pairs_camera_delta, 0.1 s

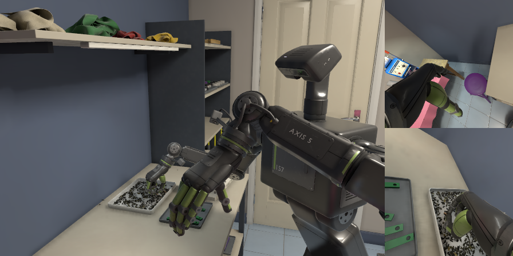R -168 305 1344, -2 98 22, -86 10 -50, 0, tips 18 39 106, 19 53 108, 6 44 65, -10 42 58, -21 41 53. L 19 169 569, 1 97 24, 88 -13 46, 96, tips 15 12 123, 21 -106 124, 4 -106 125, -13 -107 122, -28 -104 102. Base. Camera 662, -1 -97 -24

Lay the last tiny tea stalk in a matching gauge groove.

R: position x=+31 y=-14 z=+13 rotation rx=-0.9 ry=+8.5 rz=+4.1 thumb thumb_x=+0 thumb_y=+3 thumb_z=-2 index index_x=+0 index_y=-4 index_z=-2 middle middle_x=+0 middle_y=+0 middle_z=+0 ring ring_x=+0 ring_y=+0 ring_z=+0 little little_x=+0 little_y=+0 little_z=+1 | L: position x=+1 y=+0 z=+0 rotation rx=+0.0 ry=+0.0 rz=+0.1 | base forward=+0 left=+0 turn_left=+0.0
